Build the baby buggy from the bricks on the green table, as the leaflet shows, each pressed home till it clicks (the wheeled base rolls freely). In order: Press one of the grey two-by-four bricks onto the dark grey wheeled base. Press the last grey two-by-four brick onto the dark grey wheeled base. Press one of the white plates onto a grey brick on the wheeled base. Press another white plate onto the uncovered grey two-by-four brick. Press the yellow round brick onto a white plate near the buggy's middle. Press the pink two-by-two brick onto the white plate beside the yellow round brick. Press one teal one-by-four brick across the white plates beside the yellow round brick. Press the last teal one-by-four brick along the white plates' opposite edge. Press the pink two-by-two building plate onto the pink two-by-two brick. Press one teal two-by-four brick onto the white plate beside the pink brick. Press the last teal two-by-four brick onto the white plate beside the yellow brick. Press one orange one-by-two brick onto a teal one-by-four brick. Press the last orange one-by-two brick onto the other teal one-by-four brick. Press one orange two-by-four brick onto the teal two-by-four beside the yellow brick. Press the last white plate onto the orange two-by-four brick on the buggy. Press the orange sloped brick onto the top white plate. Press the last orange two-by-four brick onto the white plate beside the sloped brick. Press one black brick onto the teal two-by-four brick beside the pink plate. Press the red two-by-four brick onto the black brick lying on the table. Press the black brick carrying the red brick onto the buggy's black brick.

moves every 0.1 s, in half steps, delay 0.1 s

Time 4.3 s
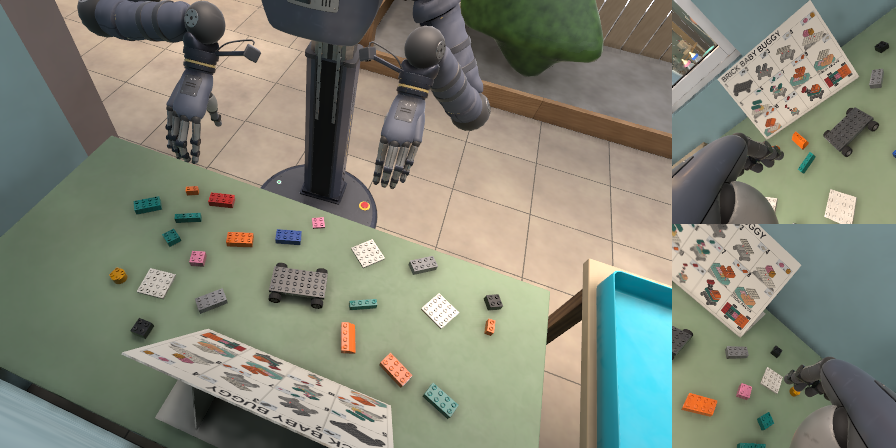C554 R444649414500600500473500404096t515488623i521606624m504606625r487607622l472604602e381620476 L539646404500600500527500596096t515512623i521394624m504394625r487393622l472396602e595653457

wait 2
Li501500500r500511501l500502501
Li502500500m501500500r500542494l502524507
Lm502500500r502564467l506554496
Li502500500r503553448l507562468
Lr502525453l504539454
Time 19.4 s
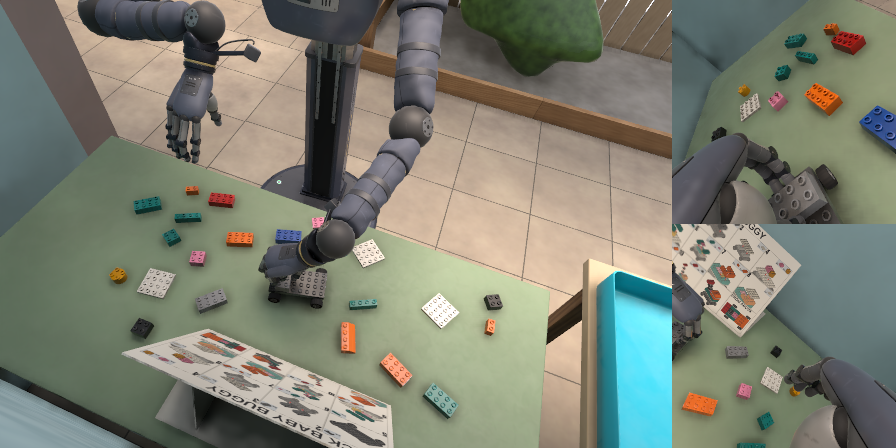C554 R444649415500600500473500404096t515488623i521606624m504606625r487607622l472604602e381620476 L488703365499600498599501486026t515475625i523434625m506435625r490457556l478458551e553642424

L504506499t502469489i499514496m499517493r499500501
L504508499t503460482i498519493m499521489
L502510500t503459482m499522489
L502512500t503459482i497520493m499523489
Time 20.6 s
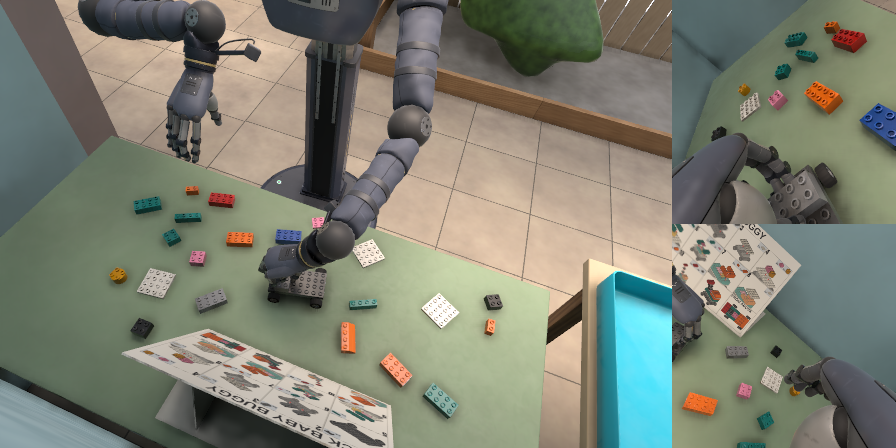C554 R444649415500600500473500404096t515488623i521606624m504606625r487607622l472604602e381620476 L488704365498600497599502486025t516475624i524434625m508435625r490457556l478458551e552642425

Lt503467488i498516495m498516493
L506510499t501489498i499506499m500506498
L506500499t500501500i500499500m501500500
L504498499t500502500i500498500m501498500
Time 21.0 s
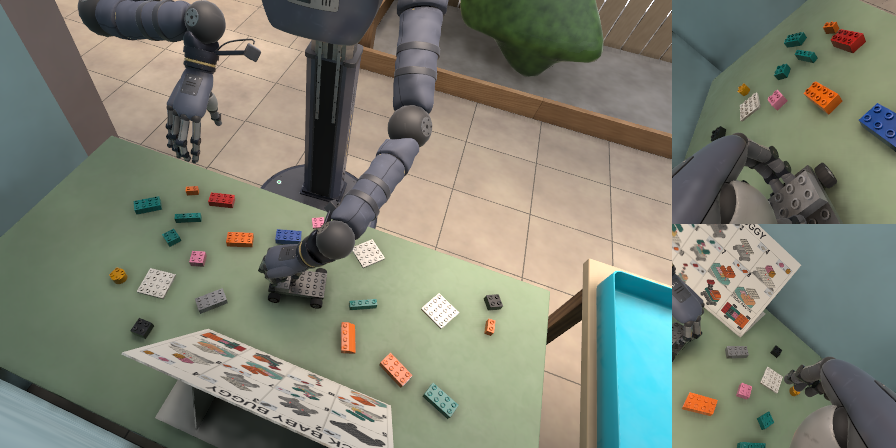C554 R444649415500600500473500404096t515488623i521606624m504606625r487607622l472604602e381620476 L488704365498600497599501486026t516475625i524434625m507434625r490457556l478458551e552642424

L502496500t500503500i500497500m501497500
L500488502t500503500i500496500m501496500
L500480502t499508500i500491500m500490500r500502504l501502502
L500474502t499506500i500493500m499492500r500501504l500501503
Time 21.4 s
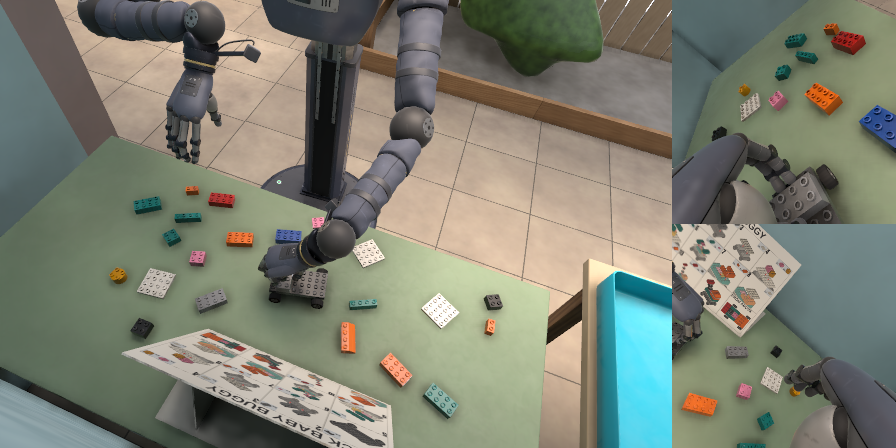C554 R444650414500600500473500404096t515488623i521606624m504606625r487607622l472604602e381620476 L488703365499600498599501486033t516479625i524431625m508431626r490457556l478458551e553642425

L500468500t499503500r500502507l501502506
L500454500l500501504
L500438500m499500500r500500504
L500418500r500500502l500500502
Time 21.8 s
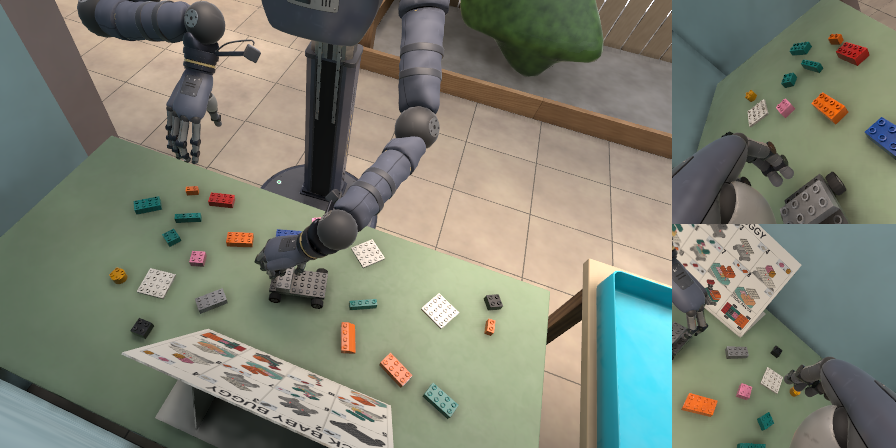C554 R444650414500600500473500404096t515488623i521606624m504606625r487607622l472604602e381620476 L488694365499600498599501486045t515484625i524424625m507423626r490459563l478461556e556641424

L500402500r500500502
L502394500l501500502
L500396500502500500500r500500502
L500414500l501500501
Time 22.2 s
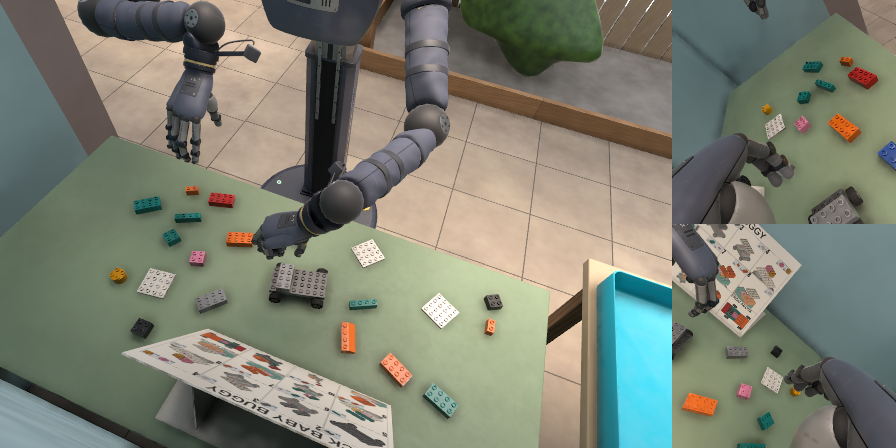C554 R444650414500600500473500404096t515488623i521606624m504606625r487607622l472604602e381620476 L488673365499600498599501486045t515483625i524424625m506423626r490459565l478461558e560637421

L500436500
L500466500l500500501
hold
hold
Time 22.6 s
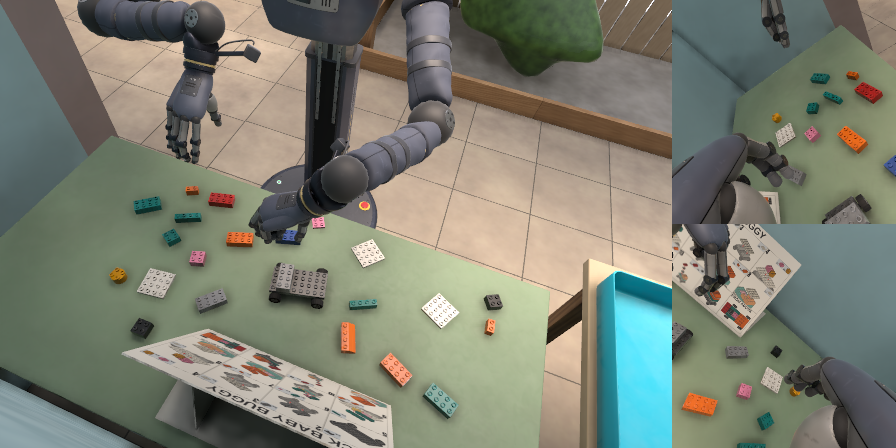C554 R444650414500600500473500404096t515488623i521606624m504606625r487607622l472604602e381620476 L488661365499600498599501486045t515483625i524424625m506423626r490459566l479461559e560633418

hold
B501500500
B508500500
B520500500
B535500500
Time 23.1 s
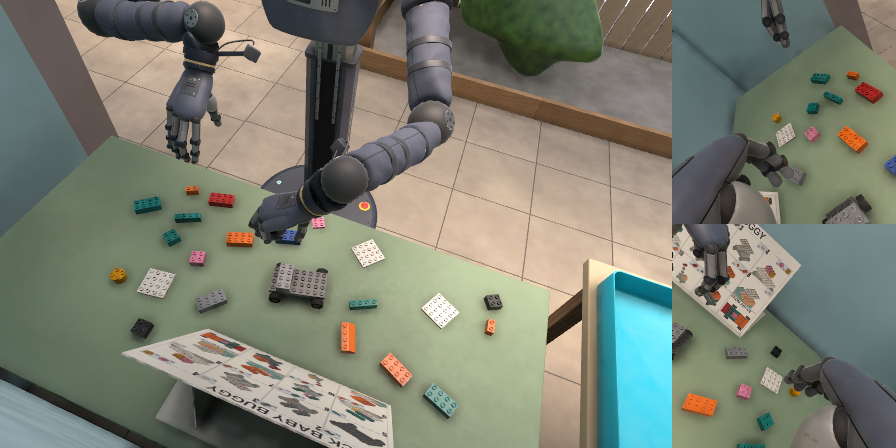C554 R444649414500600500473500404096t515488623i521606624m504606625r487607622l472604602e381620475 L488661365499600498599501486045t515483625i524424625m506423626r490459566l478461560e560633417

B547500500
L496506490 B556500500
B560500499
B560500499
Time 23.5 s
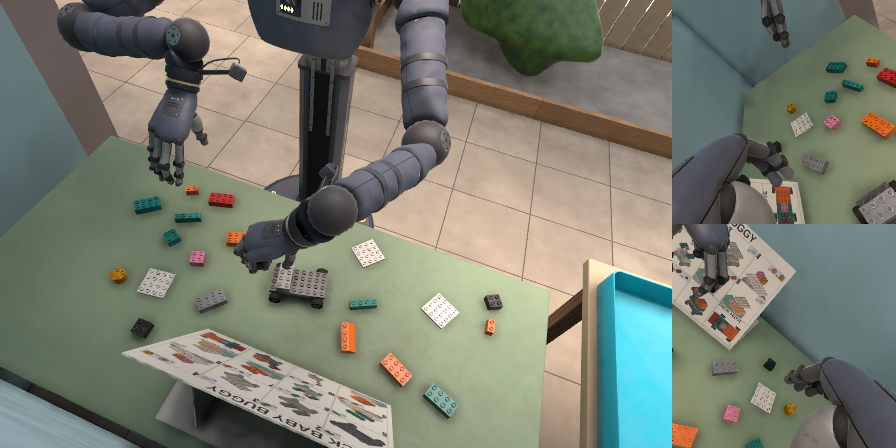C554 R439650395500600500473500404096t515488623i521606624m504606625r487607622l472604602e376620457 L483662346499600498599501486045t515483625i524424625m506423626r490459566l478461560e555633399

B555500500
B547500500
B536500500
B522500500
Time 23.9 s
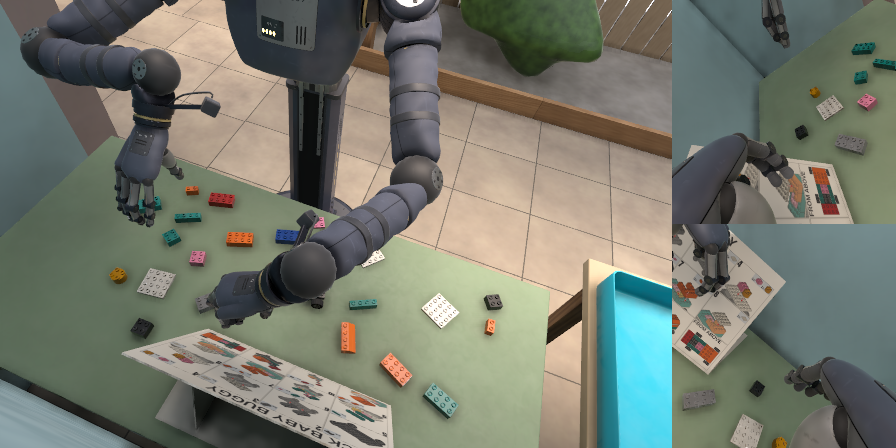C554 R432650372500600501472501404096t515488623i521606624m504606625r487607622l472604602e369620435 L476662323499600499599501486045t515483625i524424625m506423626r490459566l478461560e548632376

B508500500
hold
hold
hold
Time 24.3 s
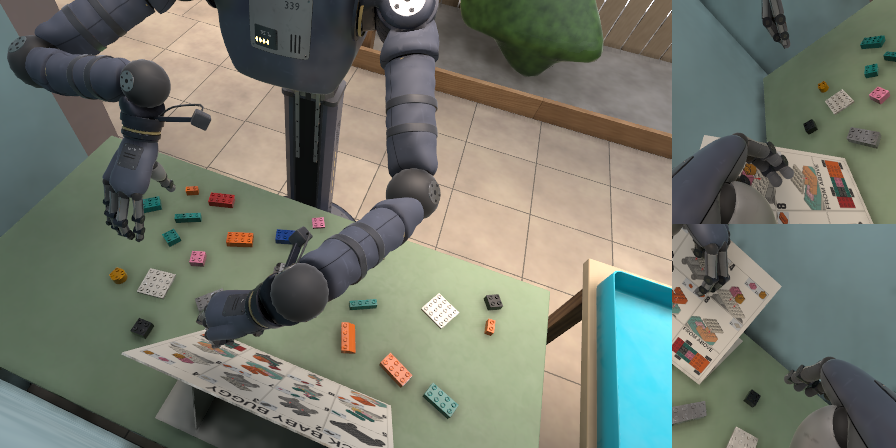C554 R430650366500600501472501404096t515488623i521606624m504606625r487607622l472604602e368620429 L474662317499600499599501486045t515483625i524424625m506423626r490459566l478461560e547632371

hold
hold
hold
hold
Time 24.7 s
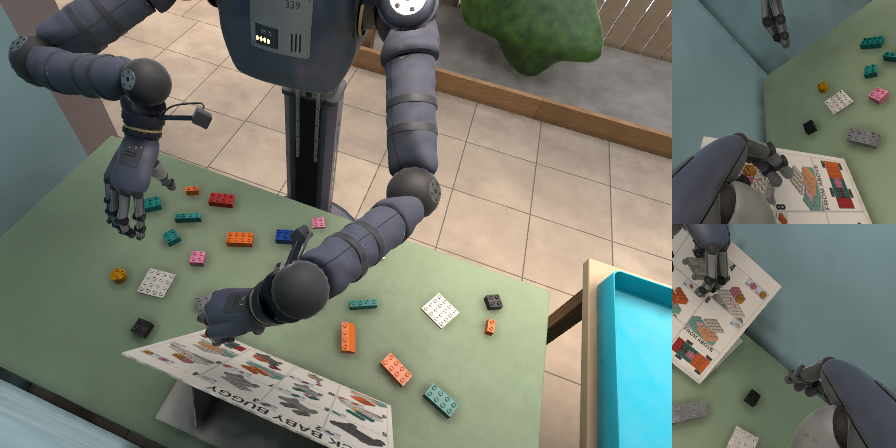C554 R430650367500600500472500404096t515488623i521606624m504606625r487607622l472604602e368620429 L475662318499600499599501486045t515483625i524424625m506423626r490459566l478461560e547632371

L489516518500492500500t500505500i499495500m500495500
L475538532500484500500t500513500i499486500m500486500
L463558548500476500500t500521500i500480500m500479500
L454568558500470500500i500483500
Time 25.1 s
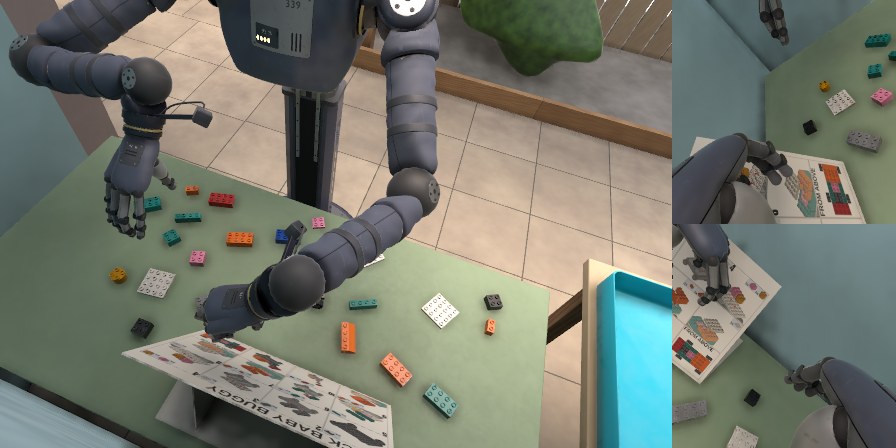C554 R430650367500600500472500404096t515488623i521606624m504606625r487607622l472604602e368620429 L472665321499600499600501492054t515488625i524419626m506418626r490459566l478461560e547636373

L451572564502468500500t500510499
L451572564500468500500
L451572564500468500500
L451572562500468500500
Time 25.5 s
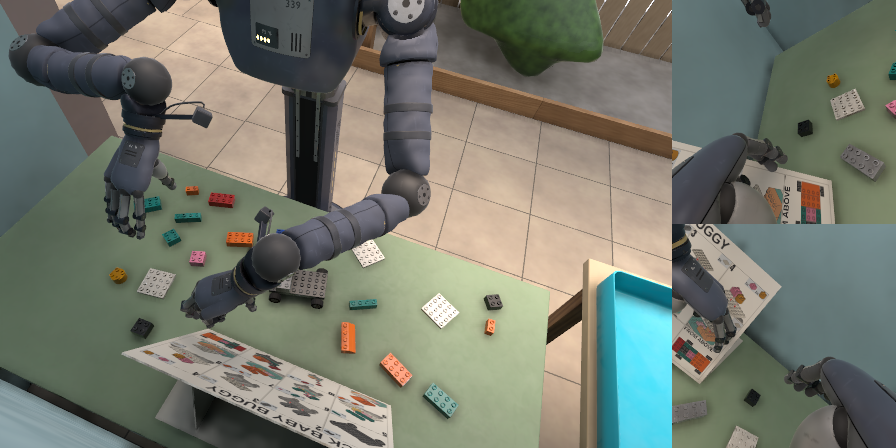C554 R430650367500600500472500404096t515488623i521606624m504606625r487607622l472604602e368620429 L462680334500600499599500515088t515504624i524402626m506402626r490459566l478461560e547648383

L453572562502468500500
L453570562502470500500
L461560551500474500500
L472544539498482500500
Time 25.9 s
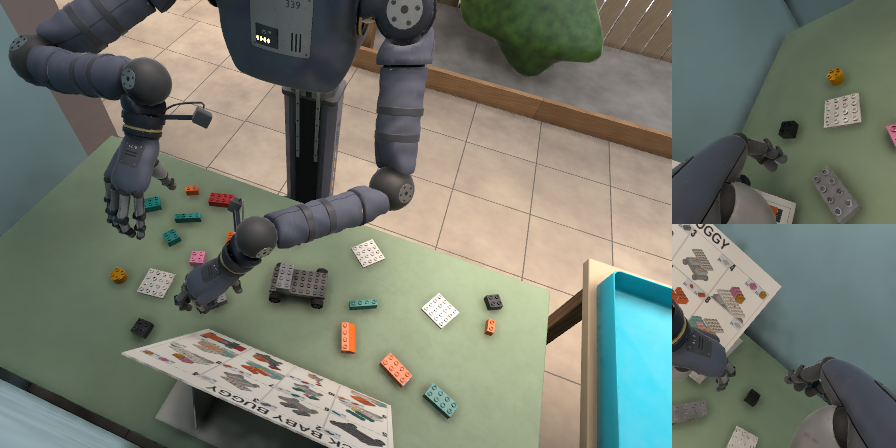C554 R430650367500600500472500404096t515488623i521606624m504606625r487607622l472604602e368620429 L453694346500600500594500535088t515505624i524401626m506402626r490459566l478461560e542657395

L485524521500490500500
hold
hold
hold
